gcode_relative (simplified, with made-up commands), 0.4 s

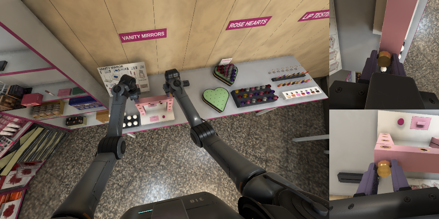R 622 -123 304, 0 0 -100, -26 97 0, 29. L 623 127 302, 0 0 -100, -100 0 0, 28. Base. Head -10 68. Camera 216 -10 1028, 37 -7 -93, -17 -98 0

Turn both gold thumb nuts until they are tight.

T1 G91 G1 X0.6 Y-0.5 Z-0.1 A-0.4 B0.1 C-51.0 S0.0
T2 G91 G1 X0.0 Y0.1 Z-0.3 A0.0 B0.0 C-46.2 S0.4
